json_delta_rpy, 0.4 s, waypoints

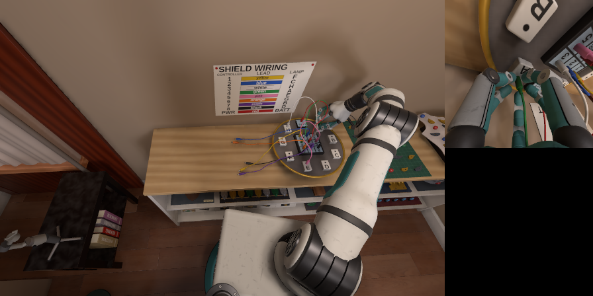R 728 -193 92, 7 43 -90, 9 89 44, 27, tips 0 -21 147, 20 -7 146, 12 17 146, -13 17 146, -20 -7 146. Base. Camera 12 196 864, 52 9 -85, 16 -99 0

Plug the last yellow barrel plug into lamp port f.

{"arm": {"position": {"x": -2.5, "y": -18.6, "z": 4.7}, "rotation": {"roll": 0.0, "pitch": -0.1, "yaw": 0.0}, "grip": 0.19, "thumb": {"thumb_x": 0.0, "thumb_y": -2.3, "thumb_z": -0.4}, "index": {"index_x": 2.7, "index_y": -1.1, "index_z": 0.6}, "middle": {"middle_x": 1.8, "middle_y": 2.5, "middle_z": 0.5}, "ring": {"ring_x": -1.1, "ring_y": 1.7, "ring_z": 0.6}, "little": {"little_x": -1.8, "little_y": -0.7, "little_z": 0.6}}, "base": {"forward": -0.1, "left": 0.1, "turn_left": 0.0}}
